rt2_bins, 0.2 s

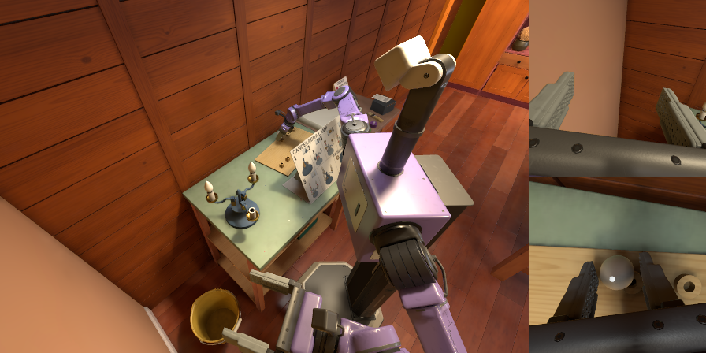R 332 -764 50, 40 -17 -90, -39 -92 -1, 48. L 432 364 546, 94 -34 -7, -35 -93 -13, 94. Base. Camera 380 496 1001, 3 -69 -72, -100 -1 -4

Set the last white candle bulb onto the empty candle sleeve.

0 128 128 128 128 128 128 124 128 128 128 128 128 128 0 128 128 128
